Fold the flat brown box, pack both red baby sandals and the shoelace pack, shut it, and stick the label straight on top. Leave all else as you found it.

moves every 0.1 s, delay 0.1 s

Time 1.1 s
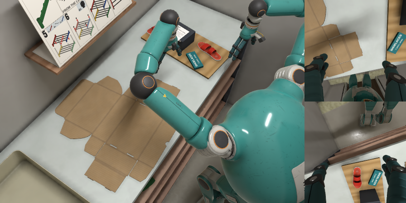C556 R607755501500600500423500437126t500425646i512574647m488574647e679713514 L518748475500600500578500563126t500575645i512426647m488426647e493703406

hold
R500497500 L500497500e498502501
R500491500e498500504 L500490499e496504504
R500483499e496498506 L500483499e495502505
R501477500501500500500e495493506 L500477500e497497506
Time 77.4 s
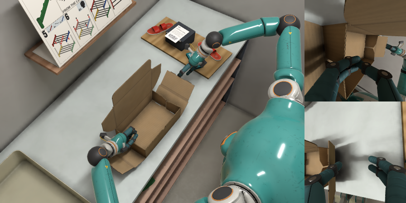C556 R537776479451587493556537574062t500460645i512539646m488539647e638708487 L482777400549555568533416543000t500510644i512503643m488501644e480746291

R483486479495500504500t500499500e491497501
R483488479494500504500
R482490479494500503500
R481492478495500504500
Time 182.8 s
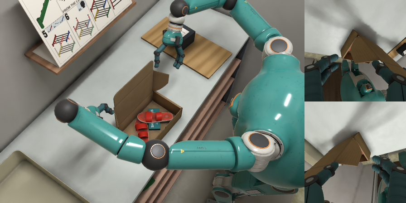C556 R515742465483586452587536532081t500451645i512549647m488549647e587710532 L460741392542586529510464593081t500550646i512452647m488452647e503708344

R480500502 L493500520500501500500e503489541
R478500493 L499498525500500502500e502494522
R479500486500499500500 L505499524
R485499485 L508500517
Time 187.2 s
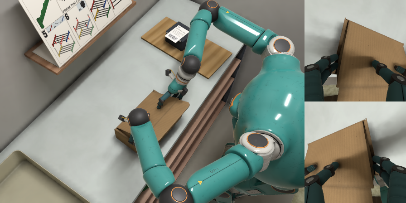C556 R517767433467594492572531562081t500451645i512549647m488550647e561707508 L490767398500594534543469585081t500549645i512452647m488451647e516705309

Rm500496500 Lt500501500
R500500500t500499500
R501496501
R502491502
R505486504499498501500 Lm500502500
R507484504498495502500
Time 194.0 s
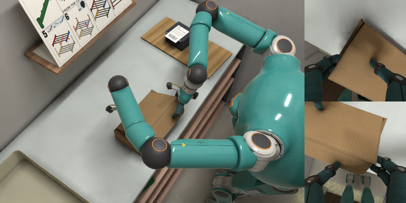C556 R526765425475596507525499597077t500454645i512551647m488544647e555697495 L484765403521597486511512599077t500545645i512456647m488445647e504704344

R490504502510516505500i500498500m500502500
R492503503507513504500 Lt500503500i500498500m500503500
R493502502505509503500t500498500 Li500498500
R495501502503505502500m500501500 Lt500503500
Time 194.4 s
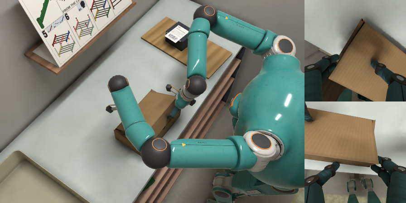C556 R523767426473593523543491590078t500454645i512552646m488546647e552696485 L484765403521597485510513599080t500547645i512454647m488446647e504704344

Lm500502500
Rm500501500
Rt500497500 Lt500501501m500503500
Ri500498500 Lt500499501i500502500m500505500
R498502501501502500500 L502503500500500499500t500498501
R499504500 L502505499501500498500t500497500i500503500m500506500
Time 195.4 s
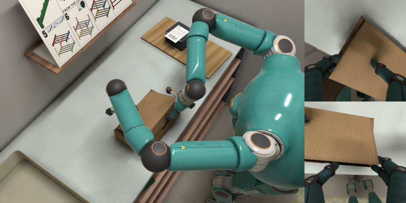C556 R523770426474593527546488588080t500452646i512552646m488547647e551697482 L484767402525596491509507599079t500547645i512455647m488446646e504705342

R501506500 L502506499502500497500i500498500
R500504500501500499500 L502504500501500498500t500501500m500503500
Lt500501500
hold
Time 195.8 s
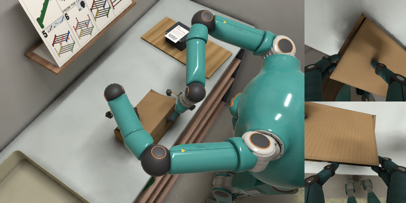C556 R524772426475593528544486589081t500451646i512552646m488547647e550698481 L485768402529596495509502600080t500547645i512454647m488446646e504707340

L501502500t500502501i500499500m500503501
hold
Lt500502500
R502500501 Lt500501500
R505499501 Lt500499500i500501500m500504500
R509497501499501499500 L502504500498500501500t500498500i500502500m500505500
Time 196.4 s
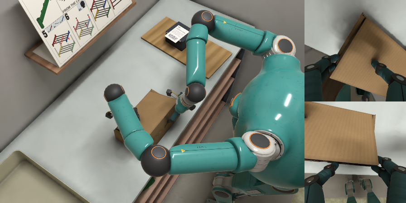C556 R525772426475593528544486588081t500451646i512551646m488547647e550698481 L485768402529596495510502600081t500548645i512453647m488446647e504707339

R512495501498504498500t500499500i500498500m500502500 L504507500496500503500
R511492502496508496500 L505510500493501504500
R509490502494512494500m500502500e504495509 L505512500491501505500
R507490501493515493500 L505512500492501505500
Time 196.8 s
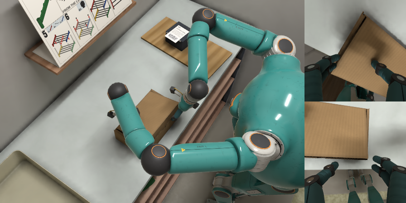C556 R529769426481595526551487585081t500450646i512550646m488548647e551697483 L486770402524596490510508599078t500547645i512455647m488448646e504707340

R506490500492515493500 L504509500494502504500t500504500i500496500m500502500
R504493499492515492500 L502507499
R502495500492515492500 L501504499497501500500t500506501
R500498500492516493500
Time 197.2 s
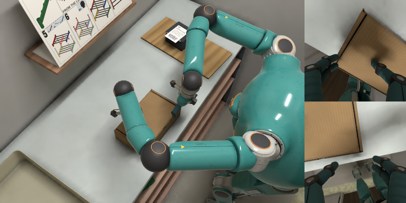C556 R532766426496598517568490572081t500450646i512549646m488548647e552697487 L487773402520597484511514598079t500547645i512452647m488451646e503706343

R500499500492516493500 Lt500506501
R500499499492515492500 L500504500499500500500
R500499499492515493500 Lt500506500
R500499500492515493500
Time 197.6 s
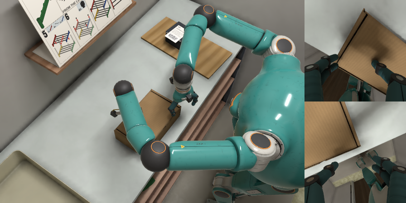C556 R533765425510599504582490556081t500450646i512549646m488548647e553700492 L487773402520597483511515598080t500548646i512451647m488451646e503706343

R499500500492515493500
R499501500492515493500 Lt500507499
R498502502493514493500
R494506505495509495500
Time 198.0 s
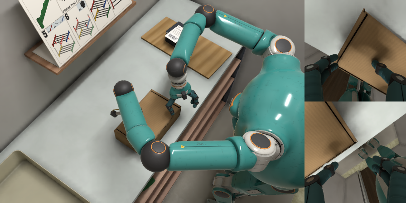C556 R533765425519598489592486537081t500450646i512549646m488548647e555704497 L487773402520597484511515598080t500549646i512451647m488451646e503706343

R490511508497504498500 Lt500507500
R490515508 Lt500507500
R492515506
R496513503 Lt500507500
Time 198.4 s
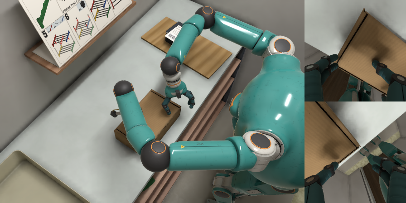C556 R529770428522596484593484532081t500450646i512549646m488548647e556709501 L487773402520597483511515598081t500549645i512451647m488451646e503706343

R498511501
R500509500 Lt500507500
R500506500 Lt500507500
hold
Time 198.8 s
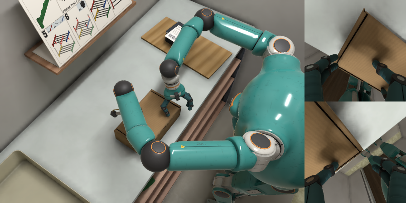C556 R529774428521596484593485532081t500451646i512549646m488548647e555712501 L487773402520597483511515598082t500550645i512451647m488451646e503706343

hold
R500499501t500499500 L500499500
R501493501 L500493500
R502482503 L498482498t500503500
R504474504 L496474496t500496500
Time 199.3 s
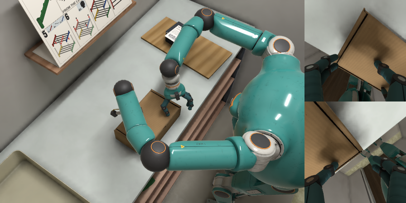C556 R529773428521596484593485532082t500450646i512549646m488548647e555711501 L487772402520596483511515598087t500556645i512451647m488451646e503706343

R504476504 L497477495t500494500
R503484504 L498484496
R501492502 L498492498
hold
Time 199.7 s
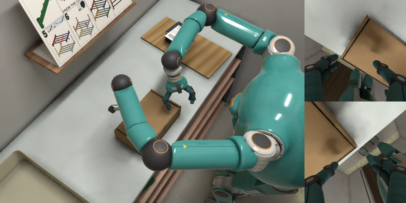C556 R530764430521596484593485532082t500450646i512549646m488548647e557706503 L486762400520597483511516598083t500551645i512451647m488451646e504702342

hold
hold
R500500507501499500500t500508500i500491500m500492500
R500500517501498500500t500512500i500487500m500488500
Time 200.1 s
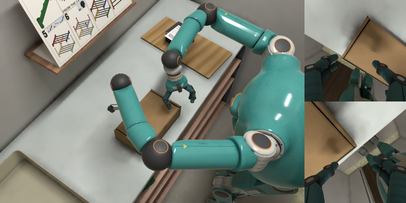C556 R530763430521596485593484532081t500450646i512549646m488548647e557706503 L485761400520596482511516598082t500550645i512451647m488451646e504702342

R499500531502496500500i500488500m500488500e511496516
R498500543503494499500t500507500i500495500m500495500 Le501496500
R498499550504493499500i500495500m500495500
R499499553504493500500i500498500m500498500
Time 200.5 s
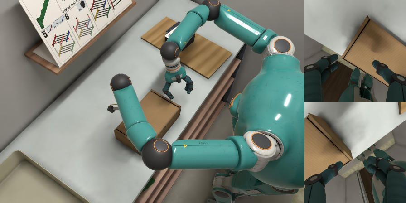C556 R530763445523597490591482538059t500462646i512538646m488537647e562705509 L485762400519596482511516598082t500550645i512451647m488451646e504701342

R499499554504492500500t500509498i500492499m500492499
R498500554505492499500t500503500i500498500m500498500
R498500553505492499500t500509498i500494499m500493499
R498499553504492500500t500497501i500502501m500502501
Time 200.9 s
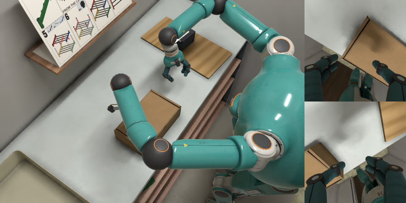C556 R529762469525597498586479547048t500467645i512533646m488532646e570705519 L486762400520596482511516598082t500550645i512451647m488451646e504701342

R499499553504492500500m500502500
R499499554505492499500e516497512
R498499554505492499500t500498500e517494511
R498499553505493500500
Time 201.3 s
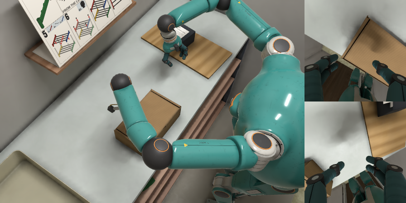C556 R529762493525596507579475556052t500465646i512534647m488534646e578704525 L486761400520596482511516598082t500550645i512451647m488451646e505701342

R499500553505493500500
R498499554504492500500
R498499554504492499500
R499499553505492499500
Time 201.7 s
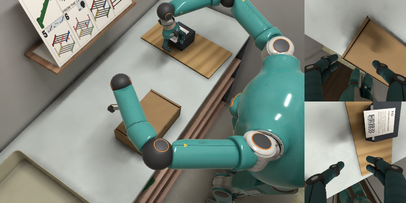C556 R528761517525596515572471563052t500465645i512534647m488534646e584704530 L486762400520596482511516598082t500550645i512451647m488451646e504701342

R499500551505492500500
R499500547504493500500
R499499535503495500500
R499499522502496500500
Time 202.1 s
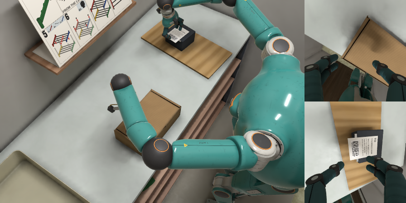C556 R528761538524594523565467568052t500465645i512534647m488534646e588704532 L486762400520596482511516598082t500550645i512451647m488451646e504701342

R499500510
hold
hold
hold
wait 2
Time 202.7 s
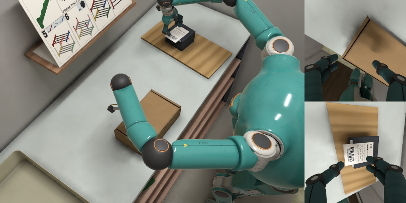C556 R528761542523594525563466569052t500465645i512534647m488534646e589705532 L485762400520596482511516598082t500550645i512451647m488451646e504701342

R500500499
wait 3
R500503500
R500508500
R500515500
R499521501
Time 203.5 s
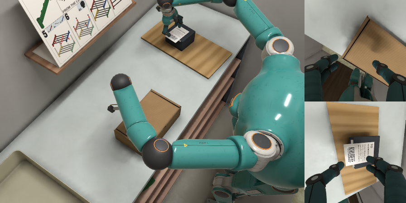C556 R528762542523594525563466569052t500465645i512534647m488534646e589705532 L486762400520596482511516598082t500550645i512451647m488451646e504701342

R500526501
R500525502500501500500
R502517504
R504507505
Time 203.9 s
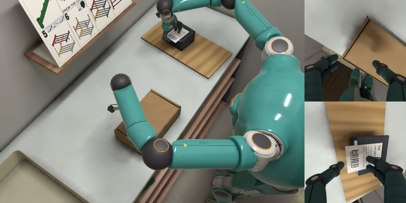C556 R527772542523594525564466569052t500465645i512534647m488534646e588710533 L486762400520596482511516598082t500550645i512451647m488451646e504701342

R506500505
R505495505e507494502
R504492505e505492501
R503491504
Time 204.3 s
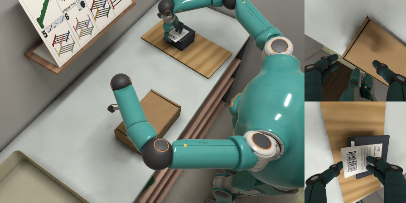C556 R530773544523594525564466569052t500465645i512534647m488534646e590709534 L486761400520596482511516598082t500550645i512451647m488451646e504701342

R502493503
R501495501
R501497500
hold
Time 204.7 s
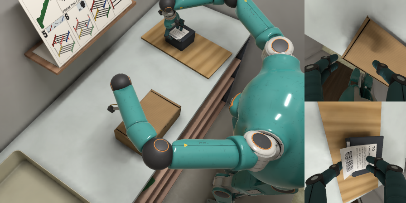C556 R530770546523594525564466569052t500465645i512534647m488534646e591707534 L485762400520596482511516598082t500550645i512451647m488451646e504701342

R500500500
hold
hold
hold
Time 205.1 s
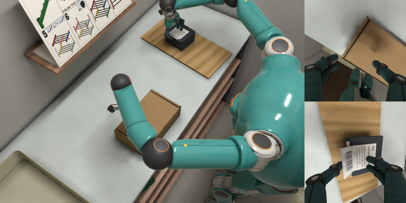C556 R531770546523594525564466569052t500465645i512534647m488534646e591707534 L486762400520596482511516598082t500550645i512451647m488451646e504701342

R500500501t500505500i500495500m500495500
R501499501
R501498501t500505500i500495500
R501498501t500505500i500494500m500495500
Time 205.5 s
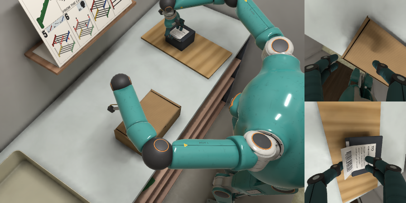C556 R531770546523594525564466569045t500468645i512531647m488531646e591707534 L485762400520596482511516598082t500550645i512451647m488451646e504701342

R501499501t500505500i500494500m500495500
R501499501t500505500i500494500m500495500
R501499502t500505500i500494500m500495500
R501498502t500505500i500494500m500495500
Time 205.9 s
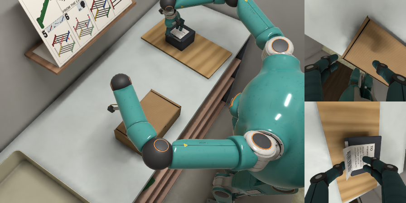C556 R531769546523594525564466569034t500474645i512524647m488525646e592707534 L485762400520596482511516598082t500550645i512451647m488451646e504701342

R502498501t500505500i500494500m500495500
R502499501t500505500i500494500m500495500
R501499501t500505500i500494500m500495500
R501499501t500505500i500494500m500495500
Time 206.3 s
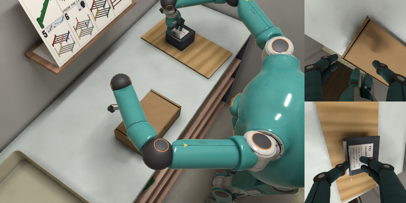C556 R532769547523594525564466569022t500480645i512518647m488520646e592707535 L486762400520596482511516598082t500550645i512451647m488451646e504701342

R501499501t500505500i500494500m500495500
R501499501t500505500i500494500m500495500
R501499501t500505500i500494499m500495500
R501498501t500505500i500494499m500495500
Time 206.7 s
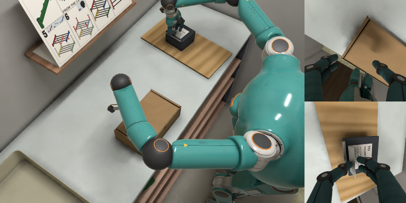C556 R532768547523594525564466569010t500485645i512511647m488514646e593707535 L486762400520596482511516598082t500550645i512451647m488451646e504701342

Rt500505500i500494500m500495500
R501499501t500505500m500495500
Rt500506500i500501500m500495500
Rt500506499i500500499m500495500
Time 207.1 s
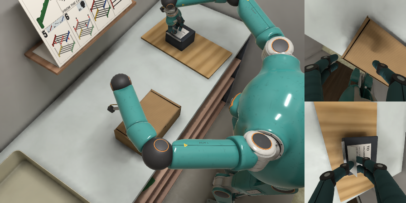C556 R533768548523594525564466569002t500489646i512507648m488509647e593706535 L485762400520596482511516598082t500550645i512451647m488451646e504701342

Rt500505498i500494498m500498499
Rt500510494i500487495m500493496
Rt500512493i500486494m500491495
Ri500488495m500492496
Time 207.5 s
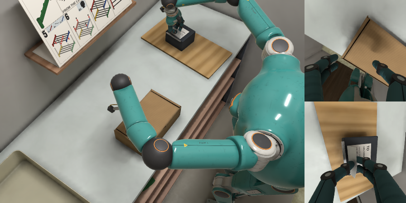C556 R533768548523594524564466569000t500490646i512506647m488507646e593706535 L485762400520596482511516598082t500550645i512451647m488451646e504701342

Rt500514493i500489495
Rt500515493i500488495m500492497
Rt500516492i500487494m500491496
hold
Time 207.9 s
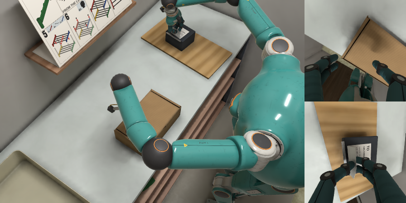C556 R533768548523594524564466569000t500491645i512505647m488506645e593706535 L485762400520596482511516598082t500550645i512451647m488451646e504701342

Lt500497500i500504500m500504500
R501498502 L499500500502502500500t500496500i500505500m500505500
R502496503 L499501500504504500500m500505500
R503492504 L498502499507506501500t500497500i500505500m500505500
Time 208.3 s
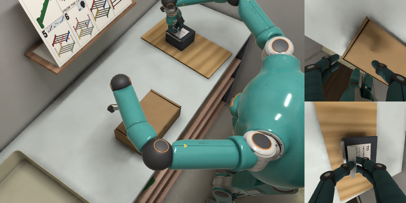C556 R533767548523594524564466569000t500491645i512505647m488505645e594706535 L485762400519597484513514598076t500548645i512455647m488454646e505701341

R505488505 L497502498510509502500i500505500m500505500
R505485505t500512495i500492497m500493497 L497503497512511502500t500498500i500505500m500505500
R506484506t500510496i500494498m500495498 L497504497513511501500t500497500i500505500m500505500
R507484507 L496504497513512501500t500495500i500505500m500505500
